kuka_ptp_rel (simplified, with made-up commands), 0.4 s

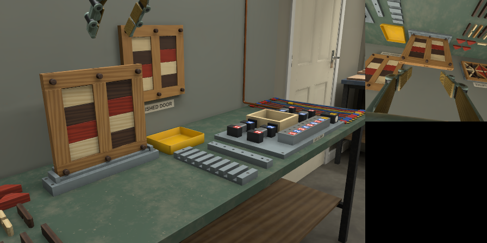R joints -34 20 108 -63 26 85, 821 365 434, 71 0 -71, 0 100 0, 100. Torso joints 135. Base. Camera 87 803 412, 71 -65 -28, -69 -73 -3

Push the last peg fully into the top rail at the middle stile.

END
